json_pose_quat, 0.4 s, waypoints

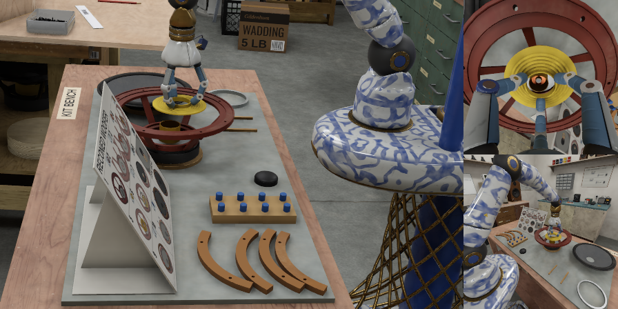R 556 -27 151, -1 1 -100, -38 92 1, 50, tips 0 -33 146, 28 17 146, -29 17 146. Base. Camera 660 1609 796, -13 -89 -43, -99 11 7
{"arm": {"position": [0.556, -0.027, 0.151], "rotation": [0.005, 0.194, -0.981, -0.005], "gripper": 0.050, "thumb": [0.000, -0.033, 0.146], "index": [0.028, 0.017, 0.146], "middle": [-0.029, 0.017, 0.146]}, "base": [0.000, 0.000, 0.000]}

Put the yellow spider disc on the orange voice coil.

{"arm": {"position": [0.578, -0.005, 0.116], "rotation": [0.000, 0.194, -0.981, -0.005], "gripper": 0.036, "thumb": [0.000, -0.028, 0.145], "index": [0.021, 0.012, 0.144], "middle": [-0.023, 0.013, 0.144]}}
